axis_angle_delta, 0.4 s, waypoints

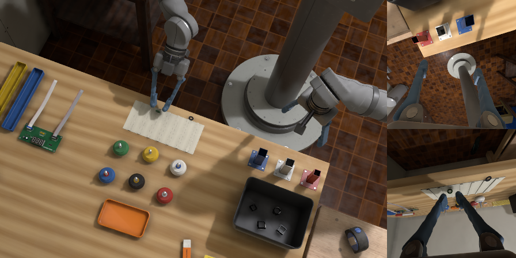R 619 -247 43, 68 16 -71, -23 97 0, 23. L 472 158 150, 0 0 -100, -23 -97 0, 124. Camera 1110 132 1492, -31 -16 -94, -55 83 4

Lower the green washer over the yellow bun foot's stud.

right position: 1.2 0.0 -2.1; rotation: -0.07 -0.06 -1.00 0.6
left position: 0.0 0.0 0.0
